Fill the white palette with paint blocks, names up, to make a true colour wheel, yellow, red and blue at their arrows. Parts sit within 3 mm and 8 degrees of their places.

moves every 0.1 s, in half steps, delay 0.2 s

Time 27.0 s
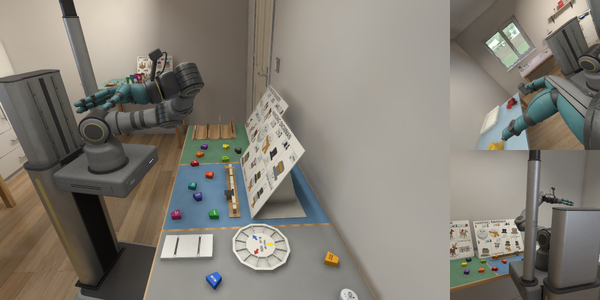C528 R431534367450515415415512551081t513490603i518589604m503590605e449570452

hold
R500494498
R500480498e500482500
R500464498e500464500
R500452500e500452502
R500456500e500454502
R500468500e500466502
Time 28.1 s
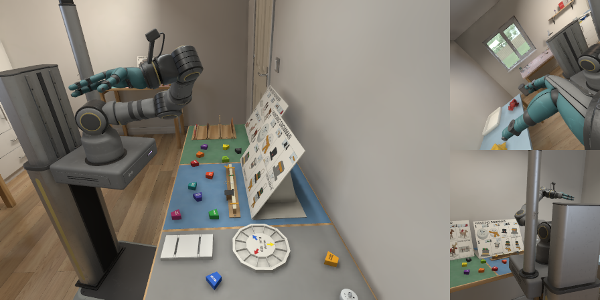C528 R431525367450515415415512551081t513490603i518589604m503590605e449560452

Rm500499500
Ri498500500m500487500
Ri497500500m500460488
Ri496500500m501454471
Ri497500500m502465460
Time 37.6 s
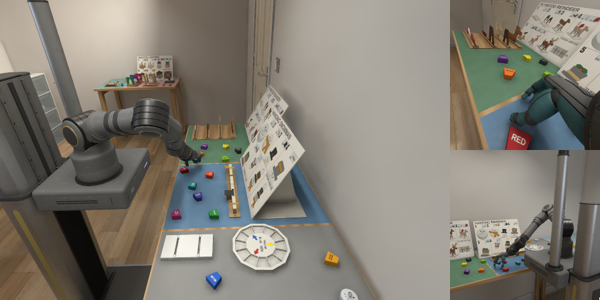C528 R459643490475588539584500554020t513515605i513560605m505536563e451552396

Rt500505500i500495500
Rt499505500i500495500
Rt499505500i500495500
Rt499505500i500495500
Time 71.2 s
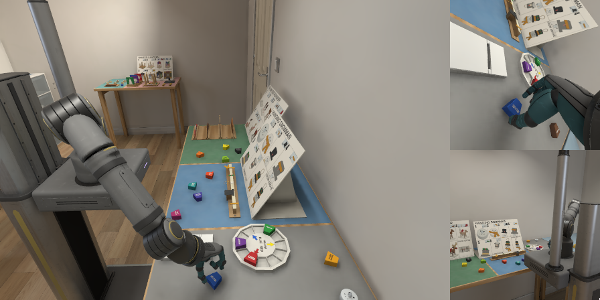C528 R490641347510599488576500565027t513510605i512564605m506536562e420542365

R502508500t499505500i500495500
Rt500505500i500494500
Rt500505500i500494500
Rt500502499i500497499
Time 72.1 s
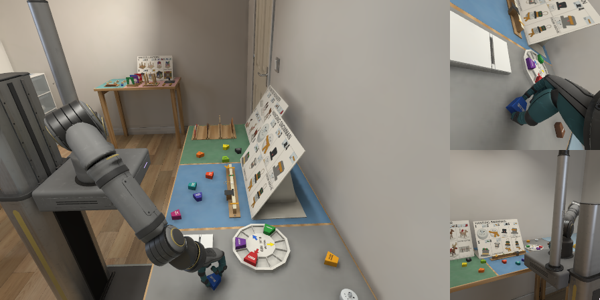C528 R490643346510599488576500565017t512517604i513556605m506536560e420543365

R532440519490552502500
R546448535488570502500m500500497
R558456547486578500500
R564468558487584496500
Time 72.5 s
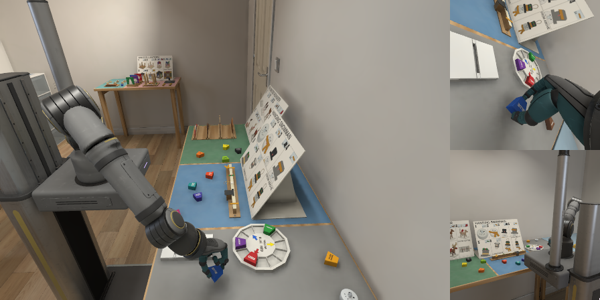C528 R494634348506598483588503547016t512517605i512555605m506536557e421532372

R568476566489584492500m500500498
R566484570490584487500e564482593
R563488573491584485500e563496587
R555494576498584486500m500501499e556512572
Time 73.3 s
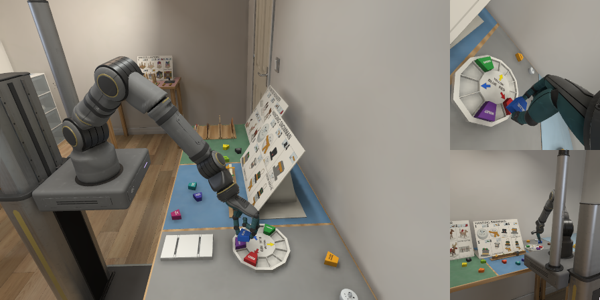C528 R514628371493597477586494449017t512517605i512555605m506537553e440528398

R510536561514562500500
R503534540510546500500
R500526522506530501500
R499516508502516500500
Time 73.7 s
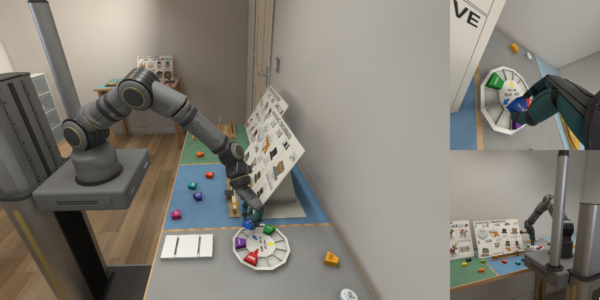C528 R517633384488599490556498417017t512517605i512555605m506537553e447537403

hold
hold
hold
hold
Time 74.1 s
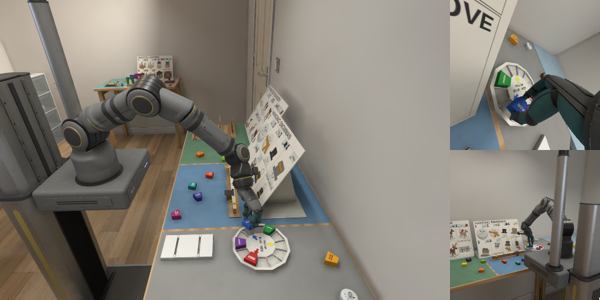C528 R517636386487599492548500412017t512517605i512555605m506537553e449539403

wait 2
R502506498501500504500
R502514498501502508500
R502520498
R502520498501500504500
R500520498
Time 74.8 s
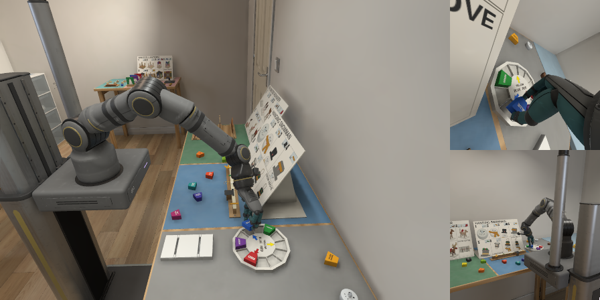C528 R517638386484598493547501412017t512517605i512555605m506537553e450542403

R500518498
R500514500
R500508500
R500504500
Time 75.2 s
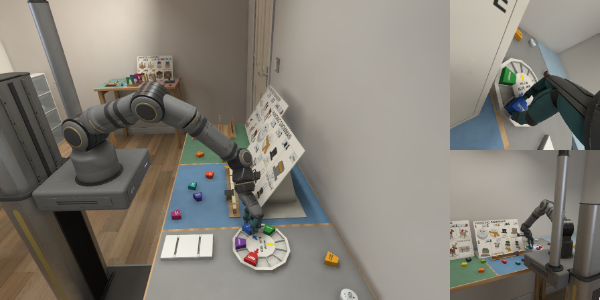C528 R517641385483598493548502412017t512517605i512555605m506537553e451544403

hold
hold
hold
R500498498t501508499i501493499
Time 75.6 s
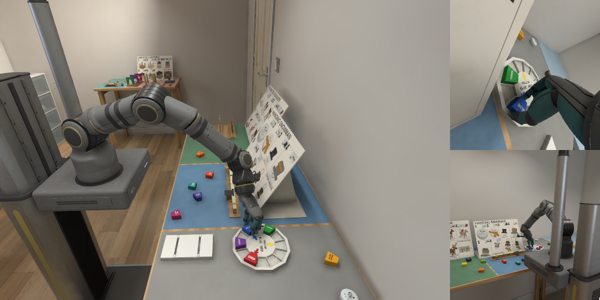C528 R517642385483598493548502412017t512517605i512555605m506537553e451544403

Rt500499500i500499500
Ri500501500
R500498500t500498500i500501500
Rt500498500i500502500
Rt500498500i500503500
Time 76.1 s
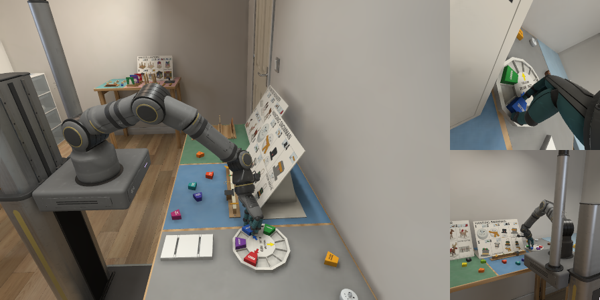C528 R517642385483598493548502412020t512515605i512557606m506537553e451544403

Rt500493500i500510500m500499503
Rt500489500i500515500m500500505
Rt500492500m500500505
R500486500t501496500m499500505
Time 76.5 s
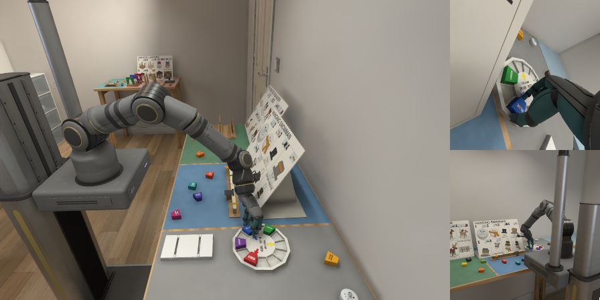C528 R517642385483598493548502412027t512511605i512564606m506537555e451544403

R500466502t501500500m499500504
R488446524494490503500m500500503
R469436556485478507500m500500502
R446444590477466510500
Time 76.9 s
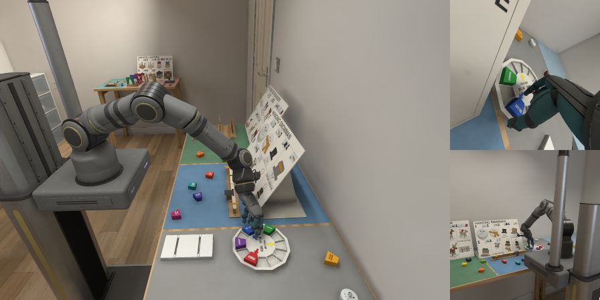C528 R517638386483598493548502412037t513505605i512573606m505537561e449541403

R429460613474460512500
R417478623474456512500
R410492628476454514500
R405498625480452513500
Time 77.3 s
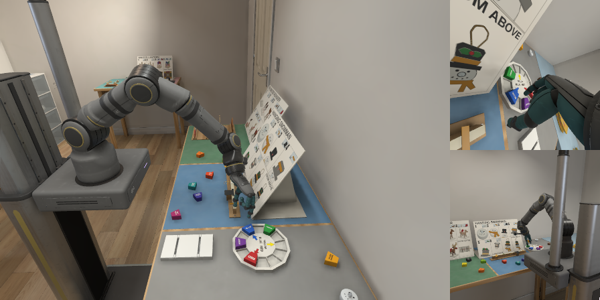C528 R508629401481595477565494424037t513505605i512573606m505537562e444529413

R403502623484452515500
R400502622486452514500
R400502622490452514500
R400504620492452513500
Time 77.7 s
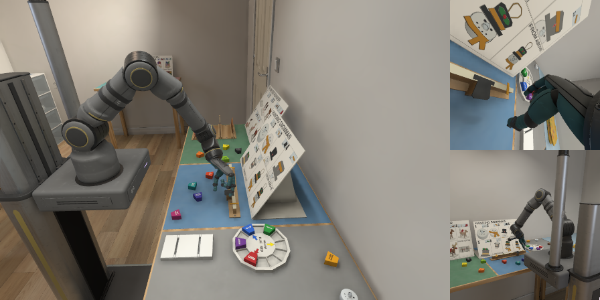C528 R492629423483590460584492447037t513505605i512573606m505537562e440524423

R402506619494454513500
R410510608496458511500
R422516592498464511500
R442520564499472508500
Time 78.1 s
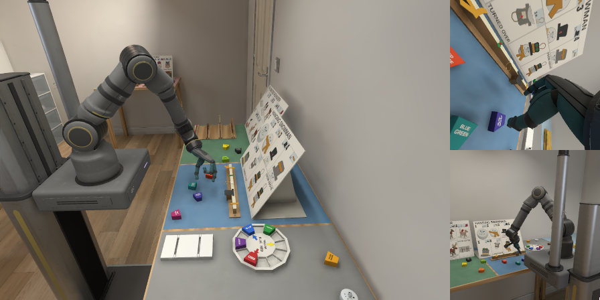C528 R475629444490587451596496474037t513505605i512573606m505537562e437523433

R461524535499480504500
R480518513
R492510503
R498504498500498502500
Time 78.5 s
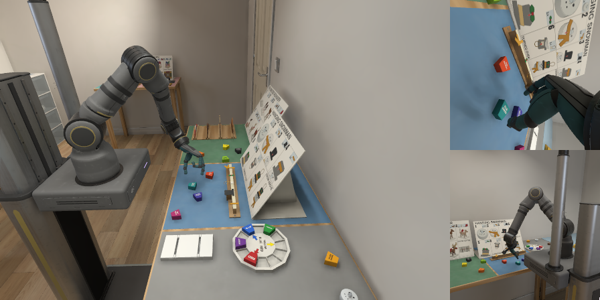C528 R465633455495586449600500490037t513505605i512573606m505537562e437525438

hold
R500500498
hold
hold
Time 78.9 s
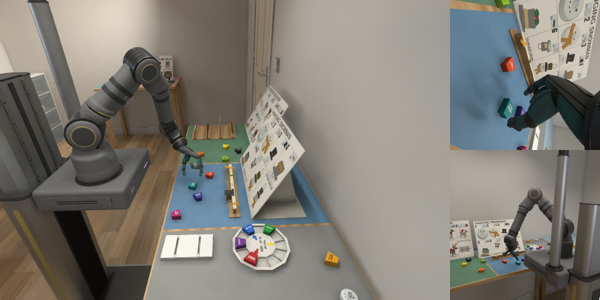C528 R464634455495586449600501492037t513505605i512573606m505537562e437525438

R501510492t500502500i501498500
R502522486500500498500t500503500i501497500
R501534480t500503500i500496500
R500538478t500503500i500496500
R498536478t500503500i500496500
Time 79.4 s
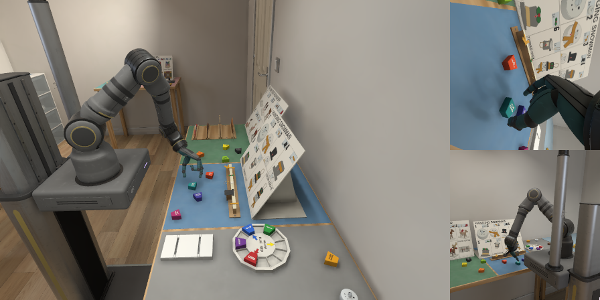C528 R464637453496586448600500491034t513508605i513571606m505537562e438527439

R499530480t500503500i500496500e518522499
R500522486t500504500i500495500
R500514490i500495500
Rt500504500i500494500
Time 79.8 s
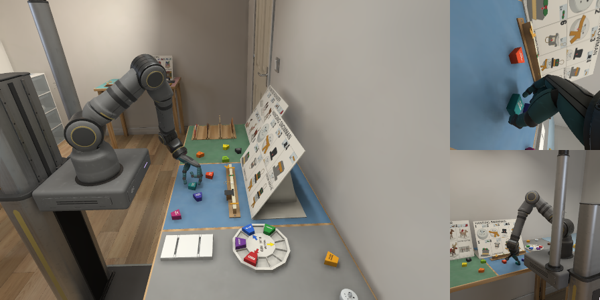C528 R464643450496585448600500491028t513511605i513566606m505537562e442531439

Rt500504500i500494500
Rt500504500i500494500
Rt500505500i500494500
Rt499505500i500494500
